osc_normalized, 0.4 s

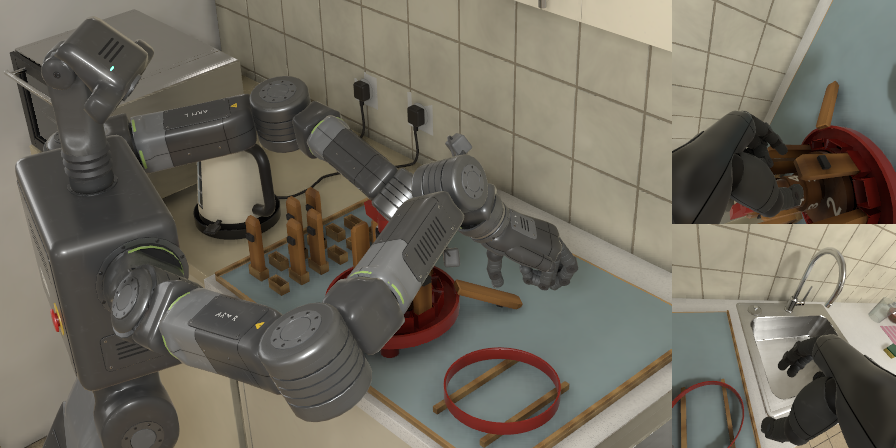R 481 -345 315, 11 23 -97, 91 -42 0, 59, tips 15 10 125, 23 84 125, 6 83 126, -10 40 66, -22 39 59. L 473 -50 188, -13 48 -87, -96 -27 -1, 25, tips 15 -20 124, 15 -75 125, 7 -44 74, -10 -39 65, -21 -39 59. Base. Camera -188 -1380 1186, 31 79 -53, 91 -40 -7

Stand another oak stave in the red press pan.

[0.000, 0.000, 0.000, 0.000, 0.000, 0.000, -0.22, 0.000, 0.000, 0.000, 0.000, 0.000, 0.000, 0.000, 0.000, 0.000, 0.000, 0.000, 0.000, 0.000, 0.000, 0.000, -0.045, 0.327, 0.392, -0.118, -0.031, -0.004, 0.49, 0.000, 0.000, 0.000, 0.000, 0.000, 0.000, 0.000, 0.000, 0.000, 0.000, -0.001, 0.006, 0.000, 0.000, 0.000, 0.000, 0.000, 0.000]
